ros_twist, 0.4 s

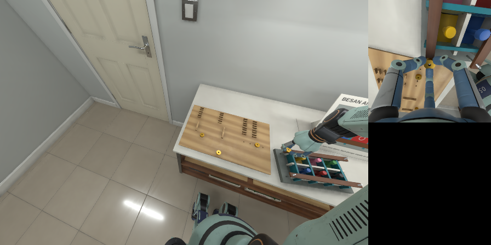R 414 -189 886, 1 -1 -100, -97 25 -1, 18, tips 0 -17 146, 14 8 146, -16 9 146. Base. Head 19 58. Camera 40 233 1473, 51 18 -84, 33 -94 0

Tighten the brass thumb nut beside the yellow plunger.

twist: {linear: {x: 0.000, y: 0.000, z: 0.000}, angular: {x: 0.00, y: 0.00, z: 0.07}}
gripper: {position: 0.020}
thumb: {thumb_x: 0.000, thumb_y: -0.059, thumb_z: 0.031}
index: {index_x: 0.080, index_y: 0.034, index_z: 0.050}
middle: {middle_x: -0.070, middle_y: 0.047, middle_z: 0.049}
cmd_vel: {linear: {x: 0.000, y: 0.000}, angular: {z: 0.000}}
head: {pan: 0.00, tilt: 0.00}
